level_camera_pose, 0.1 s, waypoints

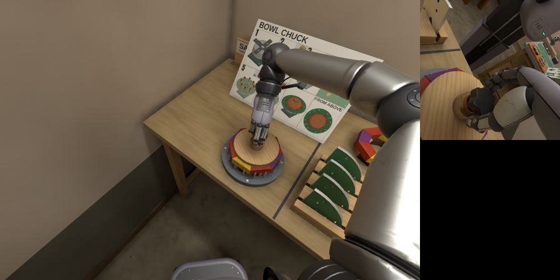R 143 455 349, 0 100 0, -32 0 -95, 53, tips 13 7 105, 20 72 105, 5 72 106, -8 34 56. Base. Head -6 54. Camera 1450, 0 81 58, 100 0 0
R536614337500600500468500405053t500500500i500500500m500500500r500500500 B500500500 E500500

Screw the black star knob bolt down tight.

R536614337500600500467500406053 E504498
